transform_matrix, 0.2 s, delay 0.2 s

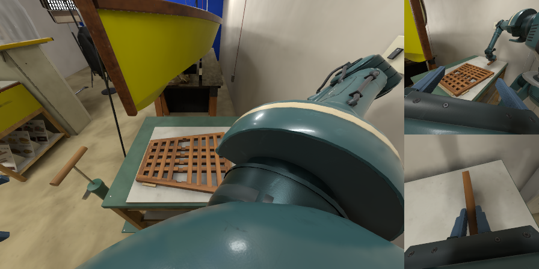R 6 -546 67, -60 -46 -65, -62 79 0, 19. L 446 97 294, -25 -97 -7, -94 26 -21, 110. Base. Head -53 43. Camera 79 -66 571, 44 -58 -69, -80 -60 0
right matrix: -0.514 -0.617 -0.596 0.006 -0.406 0.787 -0.464 -0.546 0.756 0.003 -0.655 0.067; gripper: 0.019
left matrix: -0.219 -0.944 -0.247 0.446 -0.015 0.256 -0.967 0.097 0.976 -0.208 -0.070 0.294; gripper: 0.110
base: 0.000 0.000 0.000
head: -0.926 0.758

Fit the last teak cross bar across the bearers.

right matrix: -0.392 -0.790 -0.471 0.066 -0.524 0.613 -0.592 -0.514 0.756 0.015 -0.654 0.090; gripper: 0.000
